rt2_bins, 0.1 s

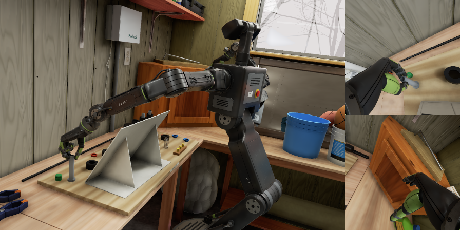R 384 -426 446, 0 0 -100, 100 0 0, 96, tips 15 -12 123, 21 106 124, 4 106 125, -13 107 122, -28 104 102. L 324 736 123, 0 0 -100, -82 -57 0, 13, tips 15 -33 124, 24 -61 125, 7 -62 125, -10 -41 61, -21 -40 55. Base. Camera -572 1315 584, 58 -78 -24, -78 -62 12

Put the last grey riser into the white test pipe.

0 128 128 128 128 128 128 0 128 128 128 128 128 128 128 128 128 128 128 128 128 128 128 128 127 131 128 128 128 255 128 128 128 128 128 128 128 128 128 128 128 128 128 128 127 128 128 128
